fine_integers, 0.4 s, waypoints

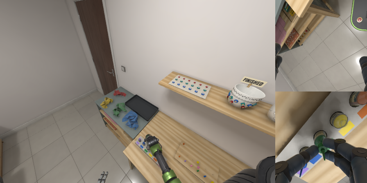R 447 -118 870, -6 2 -100, -100 -6 6, 6, tips 0 -12 144, 12 11 146, -12 10 146. L 166 212 1011, 48 -5 -88, -87 8 -48, 126, tips 0 75 145, 12 -74 147, -12 -74 147. Base. Camera 115 -3 1845, 76 -3 -65, -4 -100 0
44705,-11752,86989,22670,-21335,-922,569,0,-1223,14391,1151,1106,14609,-1152,1006,14613,16586,21220,101120,-18604,20355,-5243,12610,0,7518,14543,1152,-7406,14654,-1151,-7406,14654,0,0,0

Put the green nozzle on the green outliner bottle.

44716,-11763,87555,22661,-21332,-929,0,0,-696,14272,1151,620,14433,-1152,670,14498,16618,21212,101130,-18609,20360,-5235,12610,0,7519,14543,1152,-7410,14652,-1151,-7410,14652,4,2,0
